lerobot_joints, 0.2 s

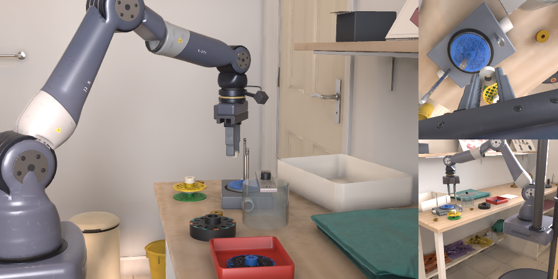R joints -25 41 63 0 76 60, 548 225 135, 1 0 -100, -57 -82 0, 25. Torso joints 419. Camera 162 -1097 391, 24 96 -16, 97 -24 0
{"j1.pos": -24.7, "j2.pos": 41.0, "j3.pos": 62.9, "j4.pos": 0.0, "j5.pos": 75.8, "j6.pos": 59.5, "grip.pos": 23, "t1.pos": 419.2}

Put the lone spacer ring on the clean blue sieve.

{"j1.pos": -24.7, "j2.pos": 45.3, "j3.pos": 52.2, "j4.pos": -0.1, "j5.pos": 82.0, "j6.pos": 59.5, "grip.pos": 18, "t1.pos": 419.2}
